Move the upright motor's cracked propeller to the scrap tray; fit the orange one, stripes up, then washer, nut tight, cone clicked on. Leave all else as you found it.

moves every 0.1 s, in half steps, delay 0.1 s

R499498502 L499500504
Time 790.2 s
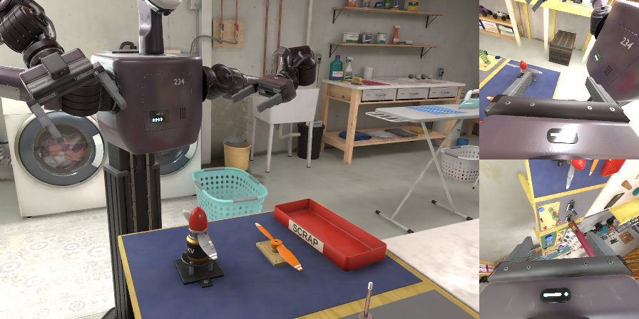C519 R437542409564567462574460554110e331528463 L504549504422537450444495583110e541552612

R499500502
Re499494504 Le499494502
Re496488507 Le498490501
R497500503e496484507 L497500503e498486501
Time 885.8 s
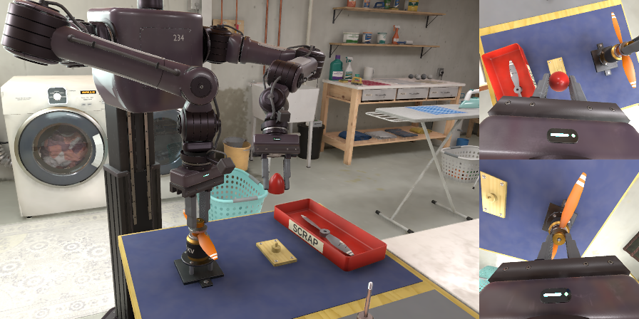C519 R480601430500600500426500432025e412507419 L524592458503586448400500494038e554524561

R503506505501540498500e497546497
R501506502500524500500e492582500
R499506502502514499500e491568502
R500506500502506499500
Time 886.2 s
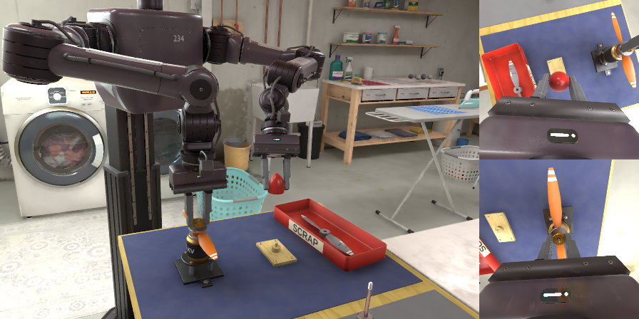C519 R480602430500600500406500465025e410517418 L524592458503586448400500494038e554525561

hold
hold
hold
hold
hold
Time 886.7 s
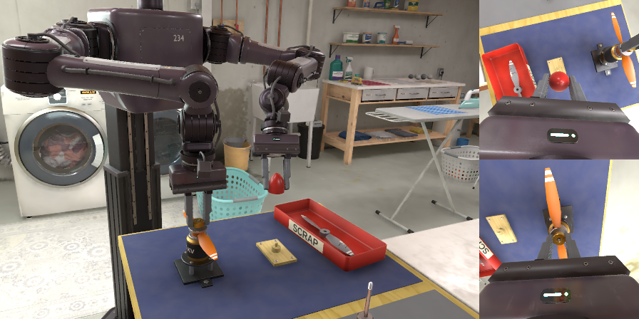C519 R480602430500600501405500468025e409520419 L524592458503586448400500494038e554525561

L499500498
hold
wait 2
R500500500
hold
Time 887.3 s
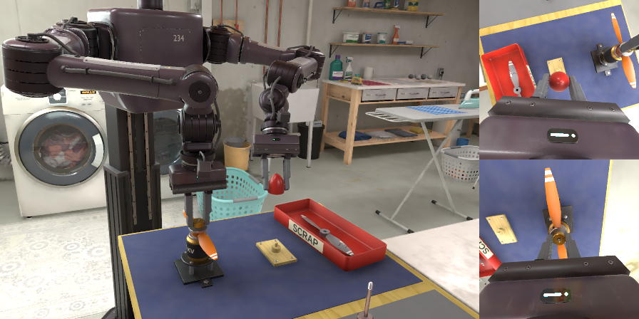C519 R480602430500600501405500468025e409520419 L524592458503586448400500494038e554525560

L499498502
hold
R498498501
hold
hold
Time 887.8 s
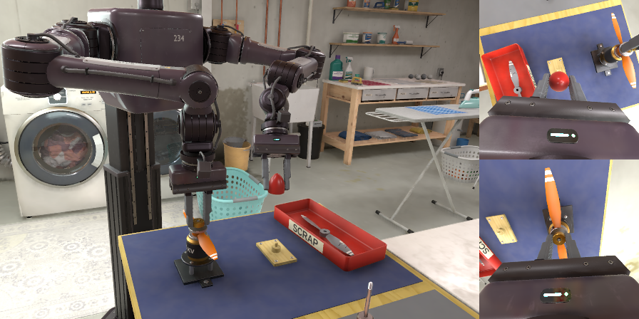C519 R480602430500600501405500468025e409520419 L524592458503586448400500494038e554525560

hold
R499498502500500500510
hold
hold
hold
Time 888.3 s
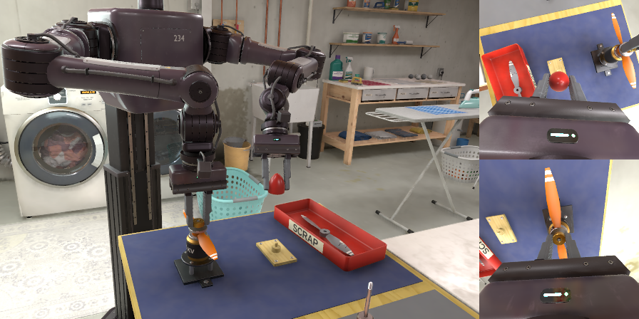C519 R480602430500600501405500468028e409520419 L524592458503586448400500494038e554525560

R498500501500498500500
R498502501500476500500e506484500
R499506502498448499500e513456500
R501502502498422499500e520432502
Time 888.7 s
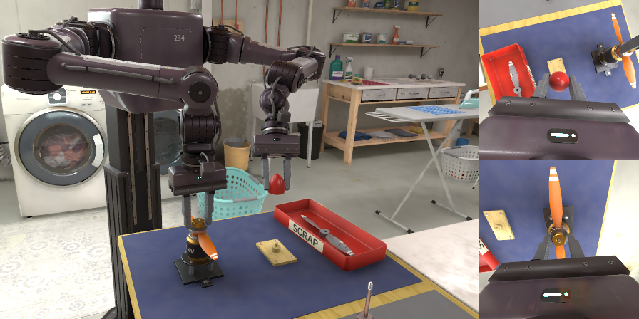C519 R480602430500600501411500455035e409518418 L524592458503586448400500494038e554524560

R499500502500404500500e518434503
R498498499500396500500
R498498501500392500500e513474506
R498500501501392498500
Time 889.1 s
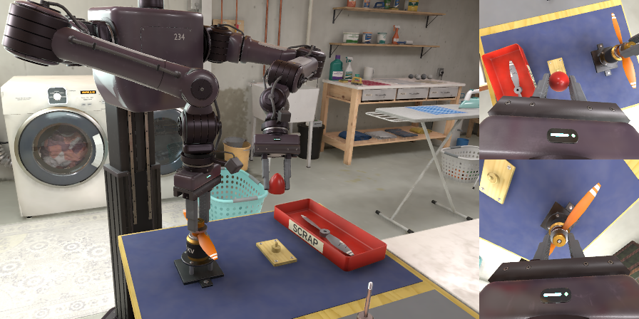C519 R480602430500600500464500407035e412506419 L524592458503586448400500494038e554524560

R498498501501392498500
R498498501498392499500
R499498502498392499500
R499498502500392500500
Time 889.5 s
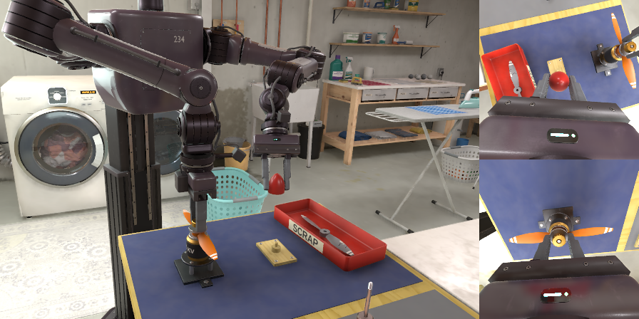C519 R480603430500600500545500411035e413502420 L524592458503586448400500494038e554525560

R499498502500392500500
R498498501498392499500e513478506
R498500501498392499500
R498498501500392500500e516476509
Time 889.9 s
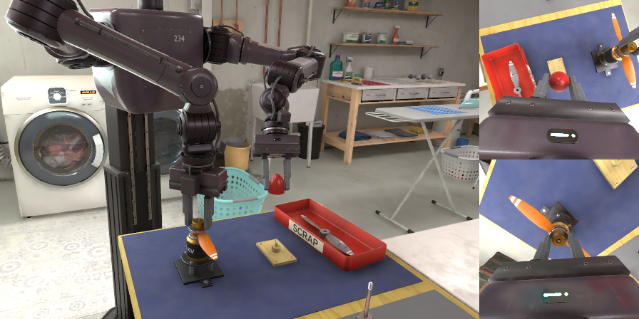C519 R480602430500600500597500474035e415498421 L524592458503586448400500494038e554525560

R498500501500392500500
R499498502500392500500e509494505
R499498502500392500500e506502502
R499498502501392498500e501506498
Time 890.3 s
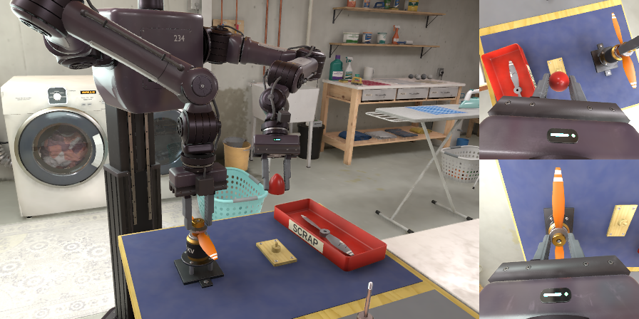C519 R480603430500600500584500554035e417494422 L524592458503586448400500494038e554525560

R498498501501392498500
R498500501498394499500e506500502
R499498502498392499500e508502502
R498498501500392500500e504502501
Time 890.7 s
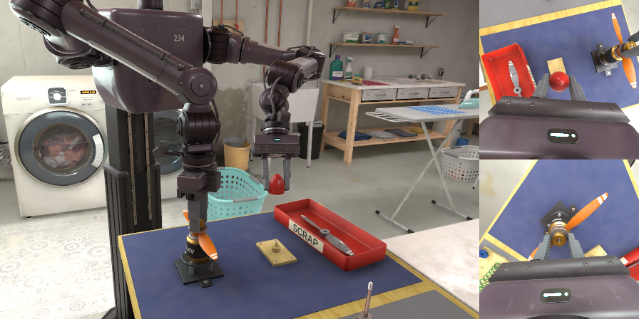C519 R480603430500600500517500599035e416493422 L524592458503586448400500494038e554525560

R498498501500392500500e502506499
R498500501500392500500e504506499
R498500501500392500500e504506499
R498498501500392500500
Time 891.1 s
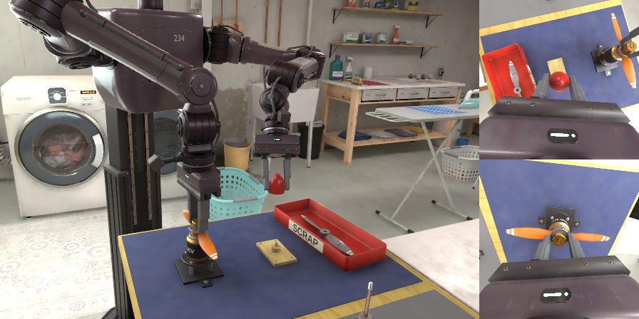C519 R480603430500600500438500578035e416494422 L524592458503586448400500494038e554524560

R499498502500392500500e506500502
R499498502498392499500
R498500501500394500500
R498498501500412500500
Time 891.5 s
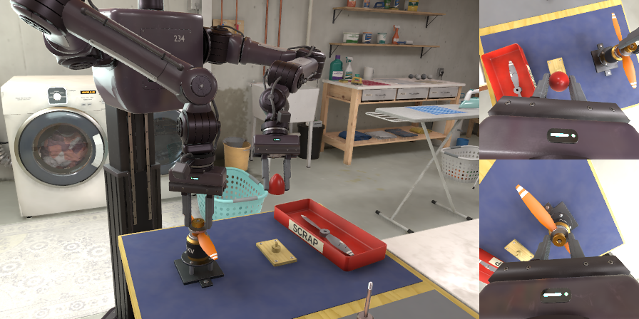C519 R480603430500600500400500507035e417493423 L524592458503586448400500494038e554525560

R501498502500434500500e535450529
R499500504500452500500e556422552
R498496501498476499500
Re513488512
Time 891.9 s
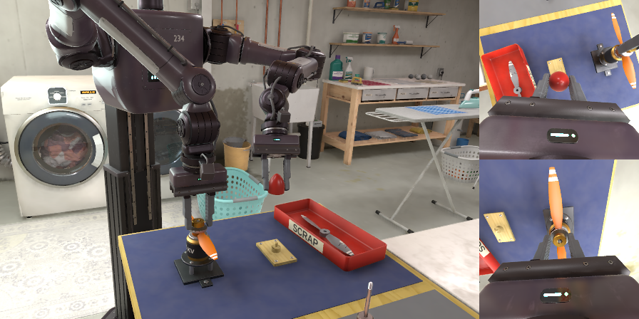C519 R480603430500600500408500461035e424482429 L524592458503586448400500494038e554525560

hold
R496500499
R496500499500500500465
hold
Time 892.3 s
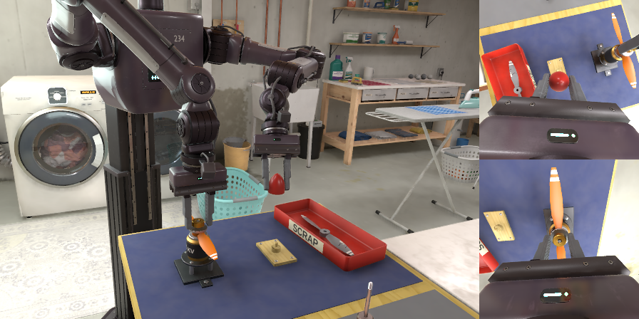C519 R480602430500600500408500461035e425480431 L524592458503586448400500494038e554525560

hold
hold
hold
hold
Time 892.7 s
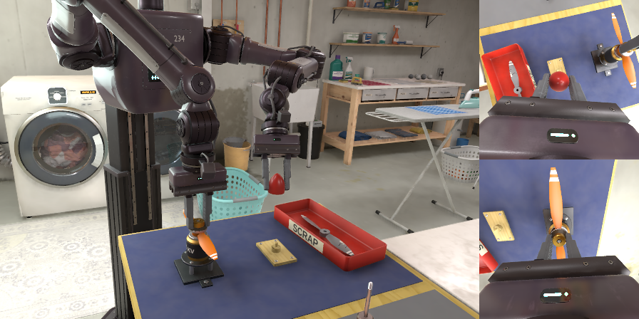C519 R480603430500600500408500460025e425480431 L524592458503586448400500494038e554525560

hold
hold
R499498502500512500500
R499498502500538500500e489526482
R499498502500564500500e471556462
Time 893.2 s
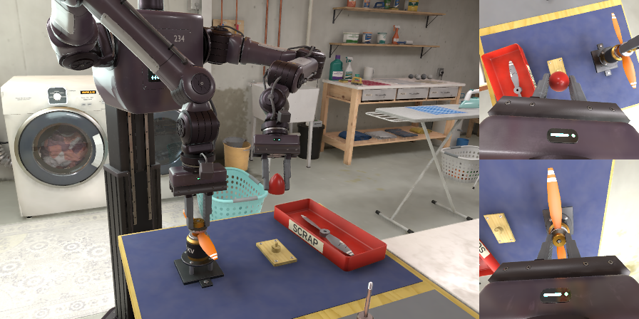C519 R480603430500600500405500468025e424480431 L524592458503586448400500494038e554525560

R499498502500588500500e466570459
R499498502501604498500
R499498502501608498500
R499498502501608498500
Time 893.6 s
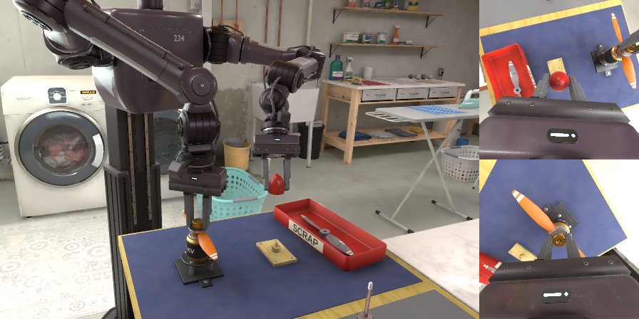C519 R480603430500600500407500536025e418491423 L524592457503586448400500494038e554525560

R499498502501608498500
R499498502501608498500
R499498502501608498500
R499498502500608500500e497522495
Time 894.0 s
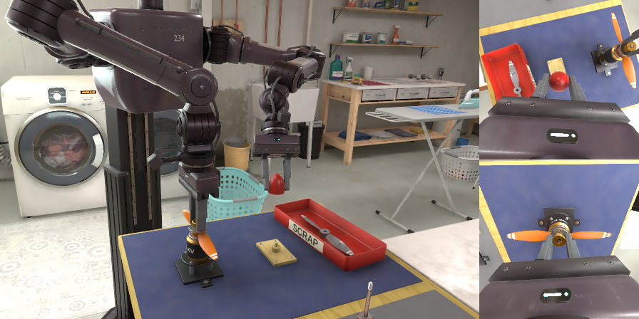C519 R480603430500600500464500593025e415498421 L524592458503586448400500494038e554525560

R499498502500608500500
R499498502498608499500e501512498
R499498502500608500500
R499498502500608500500e502514499
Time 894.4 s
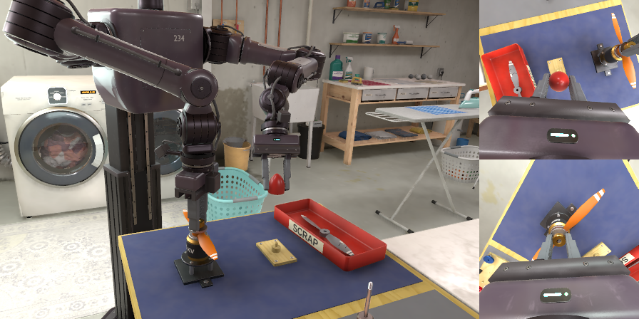C519 R480603430500600500545500589025e413502420 L524592458503586448400500494038e554525560

R499498502498608499500
R499498502500608500500
R499498502500610500500e501512498
R500498500500608500500e508496502
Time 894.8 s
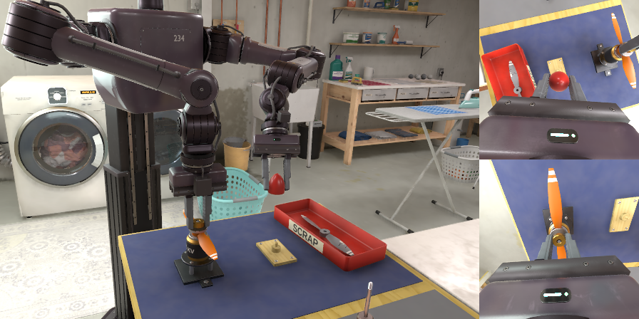C519 R480603430500600500596500526025e412506419 L524592458503586448400500494038e554525560

R500498500500608500500
R499498502498608499500e506500502
R499498502500608500500
R499498502500608500500e501510498
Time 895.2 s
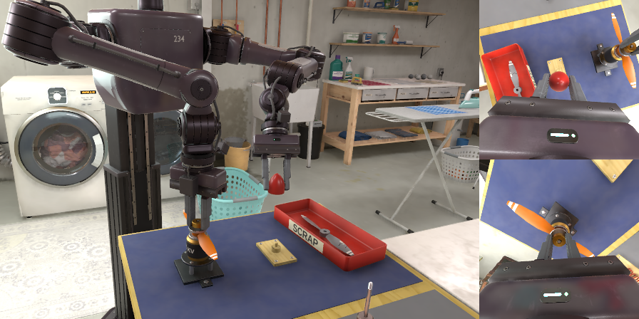C519 R480603430500600500584500446025e412506419 L524592458503586448400500494038e554525560

R499498502500608500500e506498502
R498500501500608500500e508492502
R499500502500608500500
R499500502500608500500e502502499
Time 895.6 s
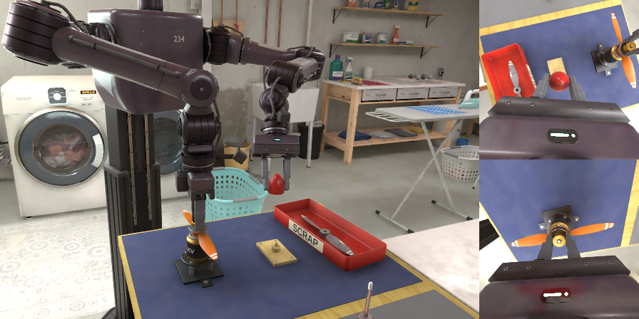C519 R480603430500600500517500401025e412506419 L524592458503586448400500494038e554525560

R499500502500608500500e508492502
R499500502500606500500
R499500502500608500500
R499500502500596500500
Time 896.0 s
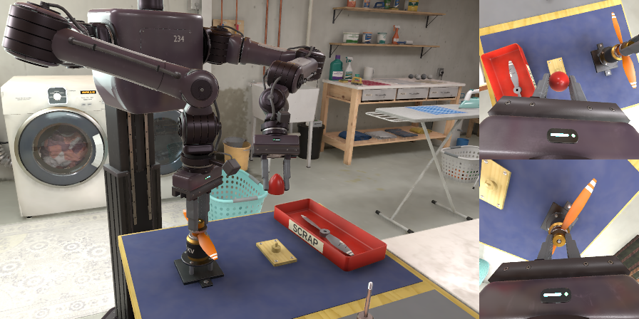C519 R480603430500600500438500421025e412507419 L524592458503586448400500494038e554525560

R499500502498562499500e499508498
R499500502498536499500
R499500502500526500500
R501500504500524500500e496540499 Le501502498
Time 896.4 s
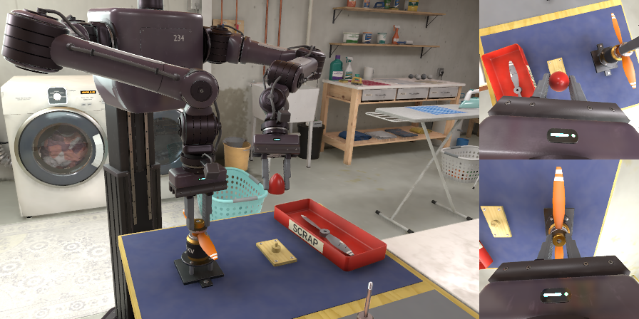C519 R480603430500600500410500456025e411509419 L524592458503586448400500494038e554524560

R501500504500522500500e487578500
R499500502500514500500
Re499522502
hold
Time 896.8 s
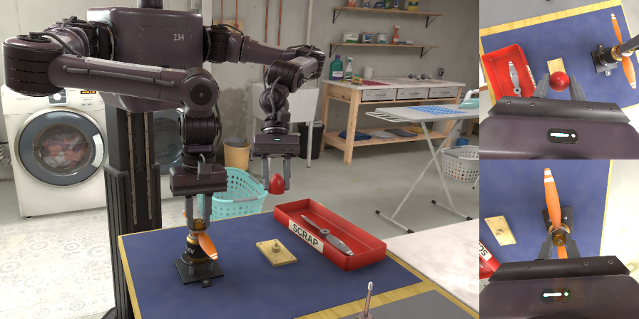C519 R480603430500600500405500468025e410519419 L524592457503586448400500494038e554524560

hold
R499500502500500500510
R499500502500500500509
hold
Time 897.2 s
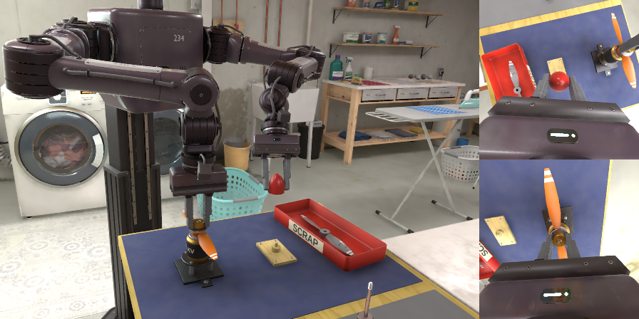C519 R480603430500600500405500468025e410520419 L524592458503586448400500494038e554524560

hold
R497498503500492500500
R497498503500468500500e502472499
R498498501500440500500e511446499
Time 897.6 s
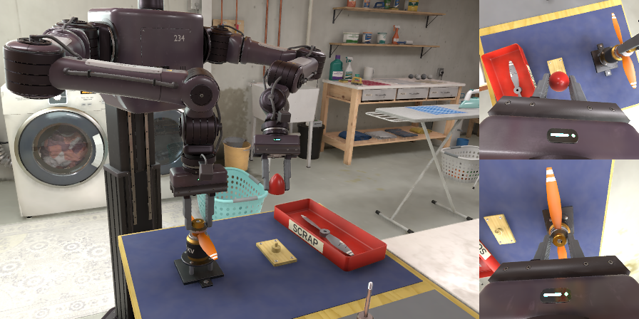C519 R480603430500600500407500463034e410521419 L524592458503586448400500494038e554524560

R499496502500416500500e516428501
R499496502500400500500e519438506
R498498499500394500500
R496500501500392500500e511478505
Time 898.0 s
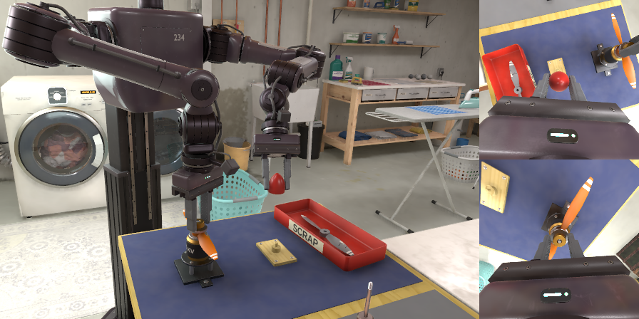C519 R480603430500600500451500413034e412507419 L524592458503586448400500494038e554524560

R498498501500392500500
R498498501500392500500
R499498502500392500500
R499498502500392500500
